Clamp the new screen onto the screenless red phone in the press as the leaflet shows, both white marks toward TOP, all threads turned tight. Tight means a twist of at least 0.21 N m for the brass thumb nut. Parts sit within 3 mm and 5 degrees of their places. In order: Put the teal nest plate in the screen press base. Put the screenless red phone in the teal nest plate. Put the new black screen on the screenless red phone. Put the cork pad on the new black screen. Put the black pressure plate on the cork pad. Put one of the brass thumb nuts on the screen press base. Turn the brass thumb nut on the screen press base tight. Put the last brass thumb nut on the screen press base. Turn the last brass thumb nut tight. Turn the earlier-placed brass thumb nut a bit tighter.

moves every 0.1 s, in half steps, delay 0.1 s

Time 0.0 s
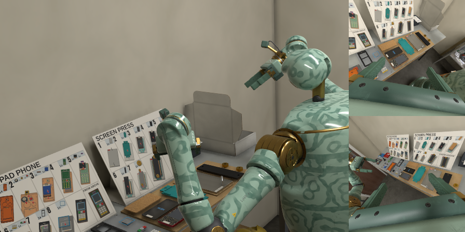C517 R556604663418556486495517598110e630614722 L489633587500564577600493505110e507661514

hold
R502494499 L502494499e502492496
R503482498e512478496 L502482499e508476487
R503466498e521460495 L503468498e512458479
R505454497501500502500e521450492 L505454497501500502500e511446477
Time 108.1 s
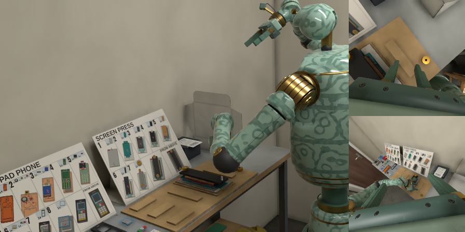C517 R567575723420556478485518597110e645583785 L536693708502589545600499499042e529653612

L561514502519508501500
L542520501512506500500
L522514501
hold
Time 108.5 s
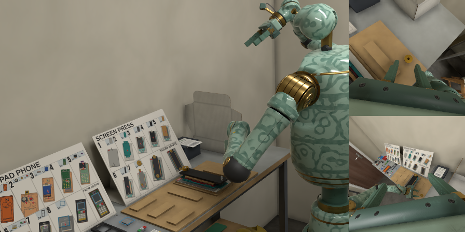C517 R567575723420556478486518597110e645583785 L550695709504581558600500493042e536658606

hold
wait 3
L499500498
L499502498
hold
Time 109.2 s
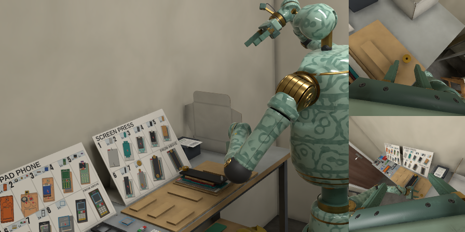C517 R567575723420556478486518597110e645583785 L551696709504581558600500492042e537659606

hold
hold
L503514521
L505528541
L504536544502500499500
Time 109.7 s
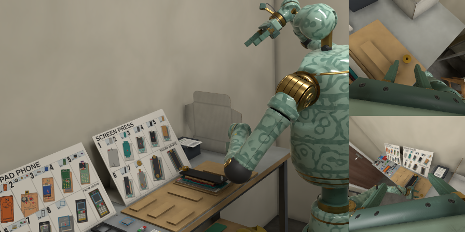C517 R567575723420556478486518597110e645583785 L551698710504581558600500492042e537659607

L503538533
L503532517
L500524504
L500512500
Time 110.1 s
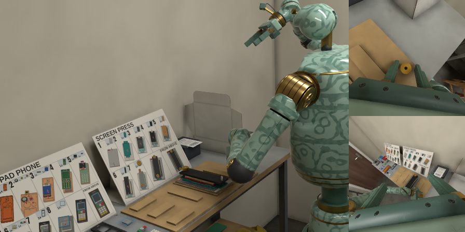C517 R567575723420556478486518597110e645583785 L551706718505581559600500492042e540663614

hold
hold
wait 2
L500500500500502500483
hold
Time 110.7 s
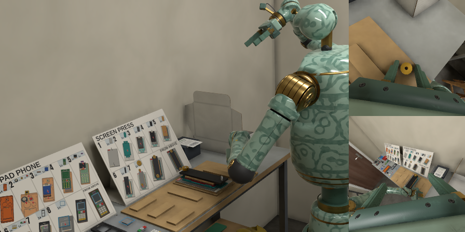C517 R567575723420556478486518597110e645583785 L551707718505581559600500492042e540663613

hold
hold
hold
L502500499500498500493
L502490499500498500504
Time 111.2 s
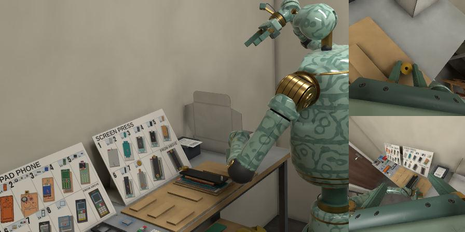C517 R567575723420556478486518597110e645583785 L551707718505581559600500492029e540663614

L500474500500500500500
L496452498e489492502
L496430493500498500500
L487428477500488500500
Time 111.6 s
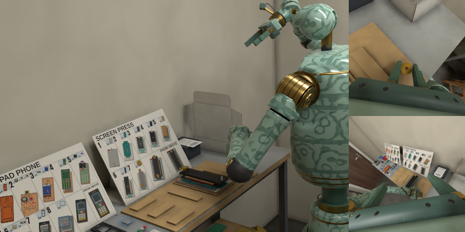C517 R567575723420556478486518597110e645583785 L551700717505581559600500492029e539662613

L472440451500476500500
L461462432500466500500
L456484424500462500500e504488431
L456496424500462500500e512490429
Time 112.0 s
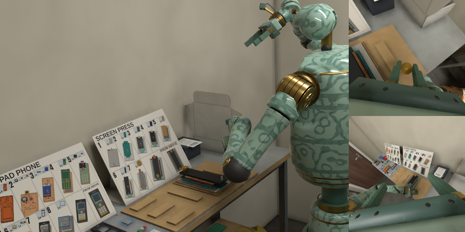C517 R567575723420556478485518597110e645583785 L544689706493580559599500512029e536658606

L455500422500462500500e512484429
L456500424498462501500e510480434
L461500428498464501500
L464504438500470500500
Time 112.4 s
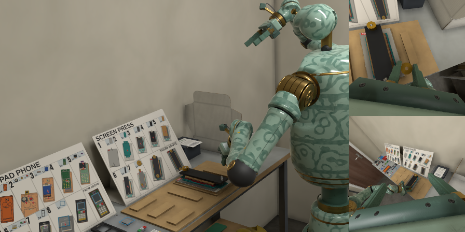C517 R567575723420556478486518597110e645583785 L535688690477581554592500539029e538654590

L468508445500476500500
L474508455500484500500
L479512468498492501500
L487512482
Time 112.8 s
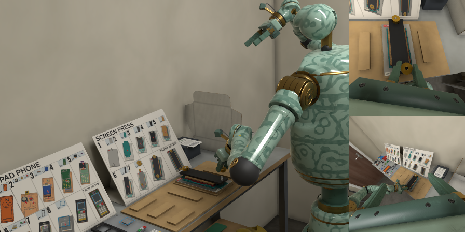C517 R567575723420556478486518597110e645583785 L529690679469581551585499553029e539648580

L493504492
hold
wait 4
L503498501
hold
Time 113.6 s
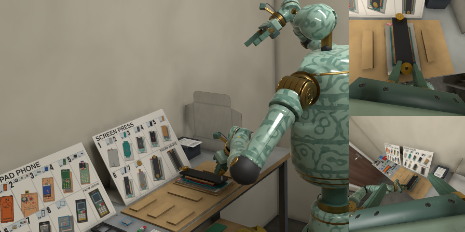C517 R567575723420556478486518597110e645583785 L527691677469581550585500553029e539646578

hold
hold
L500502500
L501506502502500499500
L503508501
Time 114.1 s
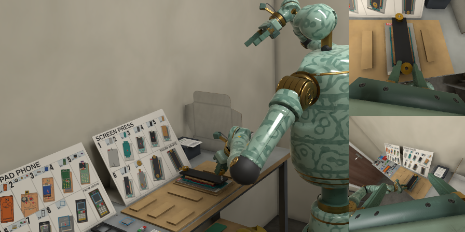C517 R567575723420556478486518597110e645583785 L527691677469581550585500553029e539647578

L502508499
L500508500
L500510500
L502510499
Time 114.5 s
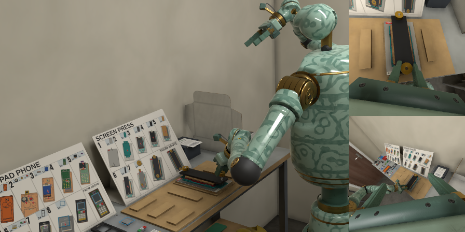C517 R567575723420556478486518597110e645583785 L528693678469581550585499553029e539647578

L502508499
L500508500
L500508500
L499506498
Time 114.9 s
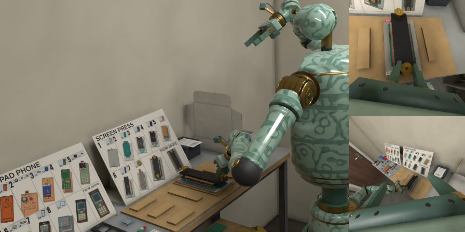C517 R567575723420556478486518597110e645583785 L528695678469581550585499553029e540648578

hold
hold
hold
L500500500500498500510
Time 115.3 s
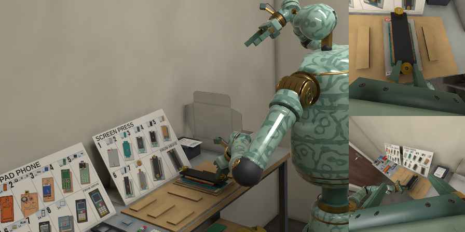C517 R567575723420556478486518597110e645583785 L528696678469581550585499553029e540648578

hold
hold
hold
L502498499499500498500
L502500499493494492500
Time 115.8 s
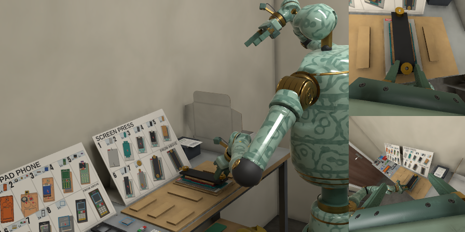C517 R567575723420556478486518597110e645583785 L528696678469581550584499554039e540648578

L501500497488488486500
L501502497483482482500e496522537
L501502497479480480500
L502502499479480480500
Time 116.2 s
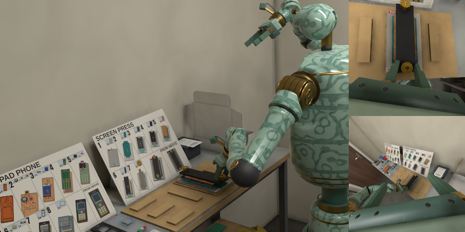C517 R567575723420556478486518597110e645583785 L528697677474588538578496562039e539651582

L502500499479480480500
L503500498478480478500
L503500498478480478500
L503500498479480480500
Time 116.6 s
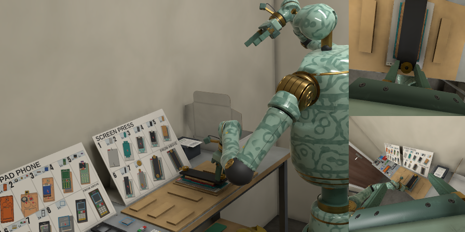C517 R567575723420556478486518597110e645583785 L528697677484597520567496574039e536654592

L503498498479482480500
L503498498479482480500
L503498498483476482500
L502498499490444487500e490494519
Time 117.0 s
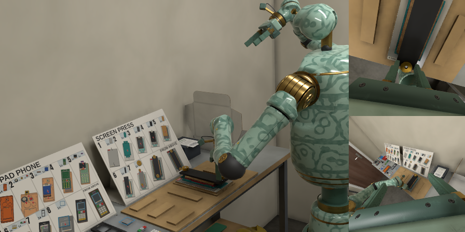C517 R567575723420556478486518597110e645583785 L529697676497600504555499584039e531653602

L502498499497410495500
L502500499499394498500
L500500500500392500500e496496500
L500500500500392500500
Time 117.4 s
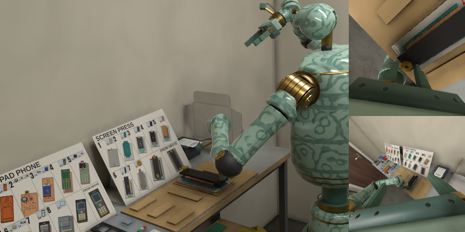C517 R567575723420556478486518597110e645583785 L529697676501600500491500600039e529651604

L500498500499392498500
L500498500499392498500e496496500
L502500499500400500500
L502500499500438500500
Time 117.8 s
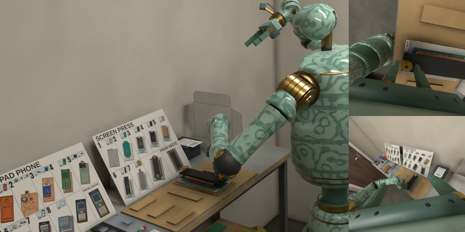C517 R567575723420556478486518597110e645583785 L529697676501600501421500562039e528650604

hold
hold
hold
L500498500500506500486
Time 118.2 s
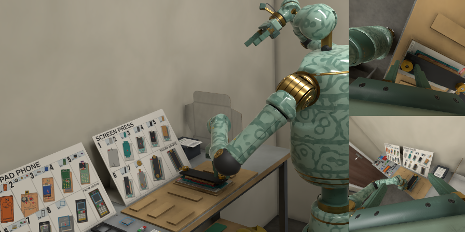C517 R567575723420556478486518597110e645583785 L529697676501600501411500546039e528650604

L502498499500518500500
L502500499500552500500
L501500497500588500495e507508500
L501500497501604502500
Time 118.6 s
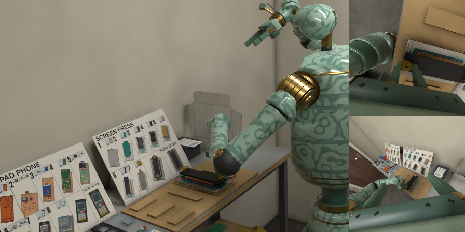C517 R567575723420556478486518597110e645583785 L529697676501600500428500569028e528650604

L501500497501606502500
L501500497501606502500
L501500497500606500500e506508499
L501500497500606500500
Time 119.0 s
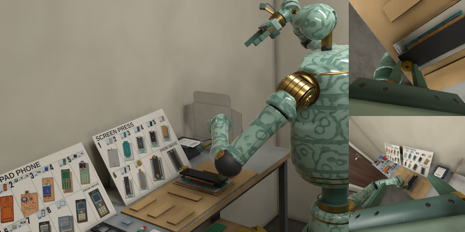C517 R567575723420556478486518597110e645583785 L529697676500600501500499600028e529651604

L501500497501606502500
L499500498501606502500e508506498
L499500498500606500500
L499500498500606500500
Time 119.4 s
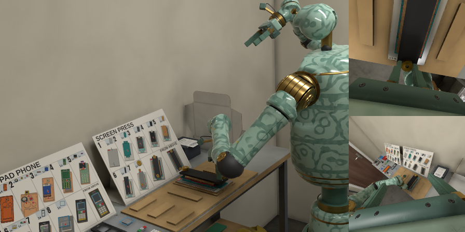C517 R567575723420556478486518597110e645583785 L529697675500600500573500569028e530652603

L499500498500606500500e506508499
L499500498500606500500
L499500498503606501500
L499500498503606501500e509508499
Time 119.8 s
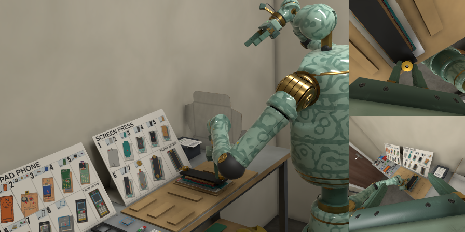C517 R567575723420556478486518597110e645583785 L528697675500600500600500495028e531653604

L499500498500600500500
L500500500500562500500
L500500500500522500500
hold
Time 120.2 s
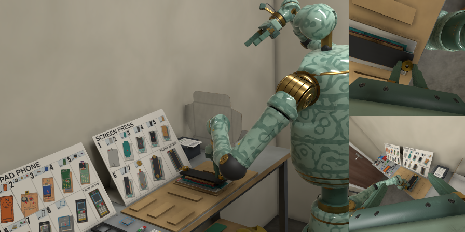C517 R567575723420556478486518597110e645583785 L528697675501600501581500442027e532654603

hold
L502500499500494500511
L502500499500480500500
L500500500500446500500
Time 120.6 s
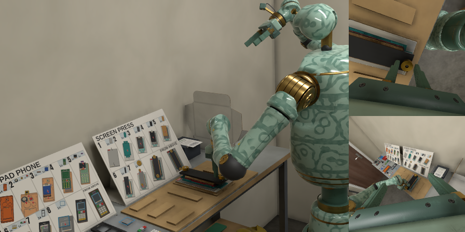C517 R567575723420556478486518597110e645583785 L528697675501600501583500444038e532654604

L500500500500410500500e498498501
L500500500498394501500
L500498500499392498500
L500498500500390500500e496496500
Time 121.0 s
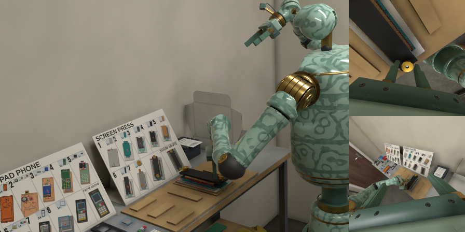C517 R567575723420556478486518597110e645583785 L528697675500600501600500507038e532654604

L503500501500390500500
L503500501499392498500
L500500500499392498500e497496502
L500498500500390500500
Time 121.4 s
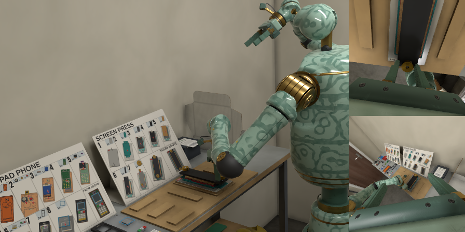C517 R567575723420556478486518597110e645583785 L528697675501600500562499579038e530652603

L501498502500390500500
L501498502500392500500e497496502
L502500499497392499500
L502500499499392498500
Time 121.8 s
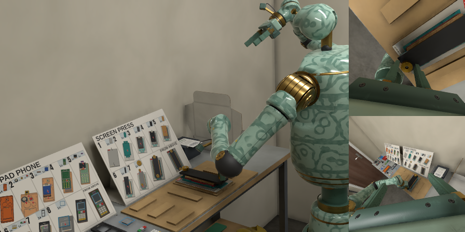C517 R567575723420556478486518597110e645583785 L528697676500600501484499599038e529651603

L499500498500390500500e497498499
L500498500500390500500
L501498502499392498500
L500500500499392498500e498496501
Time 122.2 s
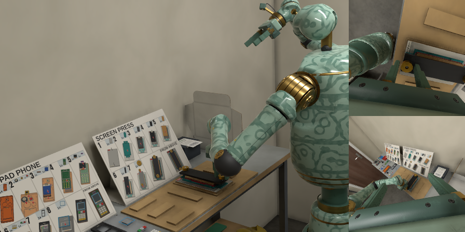C517 R567575723420556478486518597110e645583785 L528697676500600500416500554038e528650603

L502500499499390498500
L502498499500390500500
L500498500500392500500e497496499
L500500500499392498500
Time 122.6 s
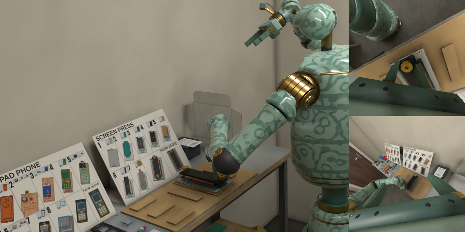C517 R567575723420556478486518597110e645583785 L528697676500600500403501474038e527649603

L500500500499392498500
L500498500500392500500e497498499
L502498499500390500500
L502500499500390500500
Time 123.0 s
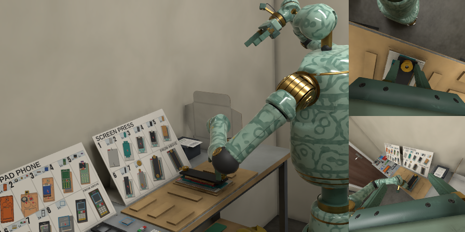C517 R567575723420556478486518597110e645583785 L528697676501600501453501412038e527648603

L500500500500392500500e499498498
L500500500499392498500
L500498500499398498500
L500498500500436500500
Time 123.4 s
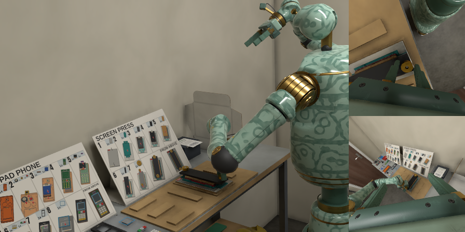C517 R567575723420556478486518597110e645583785 L528697676501600500533500406038e526647603

hold
hold
L502500499500500500500
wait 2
L500498500500506500486
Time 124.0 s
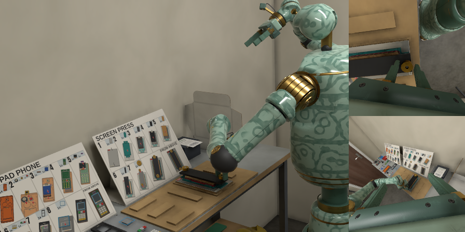C517 R567575723420556478486518597110e645583785 L528697676501600500550500414038e526647603

L500498500500518500500
L500500500500554500500e506506499
L500500500500590500500
L500500500501606502500
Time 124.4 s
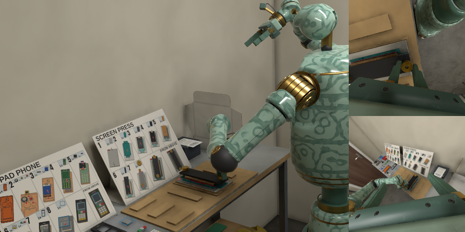C517 R567575723420556478486518597110e645583785 L528697676501600500532500405029e526647603

L500500500503610501493e504508500
L500500500500610500500
L500500500500608500500
L500500500500608500500e506506499
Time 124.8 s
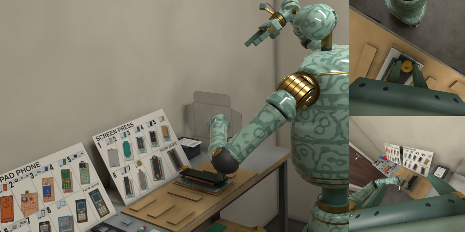C517 R567575723420556478486518597110e645583785 L528697676501600500453501412029e527648603

L500500500501610502500
L500500500503610501504
L500500500500608500500e504506500
L499500498500608500500
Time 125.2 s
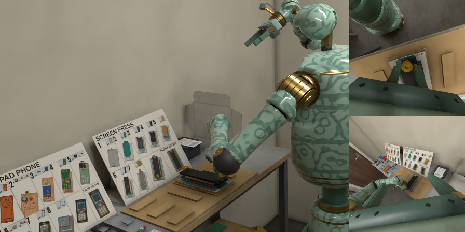C517 R567575723420556478486518597110e645583785 L528697676501600501403501475029e528649603

L499500498501604502500
L499500498501580502500
L499500498500552500500
L499500498500538500500e505506501
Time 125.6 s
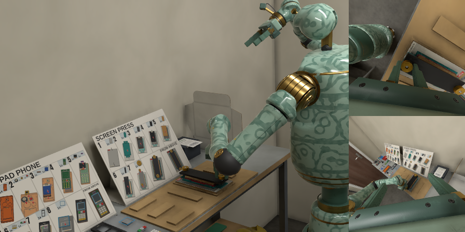C517 R567575723420556478486518597110e645583785 L528697676501600500412501547029e528650603

L499500498501536502500
L499500498501536502500
L499500498500540500500
L499500498500566500500
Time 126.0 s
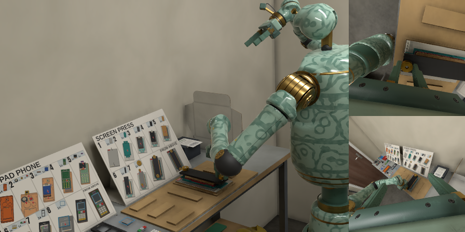C517 R567575723420556478486518597110e645583785 L528697676501600501428500570029e529650603

L499500498501594502500e505506501
L499500498501606502500
L499500498501608502500
L500500500501610502500e505508501
